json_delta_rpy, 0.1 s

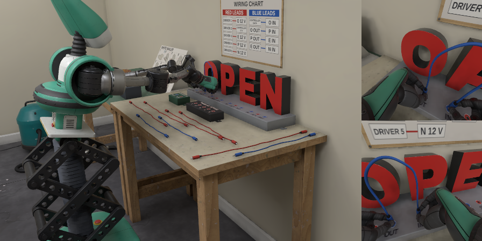R 779 88 79, 36 52 -78, 86 -51 6, 0, tips 14 36 124, 16 58 125, 7 45 64, -10 42 58, -21 41 52. L 779 178 76, 39 -55 -74, -77 -63 6, 0, tips 15 -36 125, 16 -59 126, 7 -44 65, -10 -43 58, -22 -42 52. Base. Camera -242 -1660 578, 40 86 -31, 89 -44 -6

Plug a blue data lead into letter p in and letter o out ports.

{"right": {"position": {"x": -0.7, "y": 0.3, "z": -1.2}}, "left": {"position": {"x": 0.5, "y": 0.6, "z": -1.3}, "thumb": {"thumb_x": -1.0, "thumb_y": 0.8, "thumb_z": 0.1}, "little": {"little_x": 0.6, "little_y": 1.0, "little_z": -0.1}}}
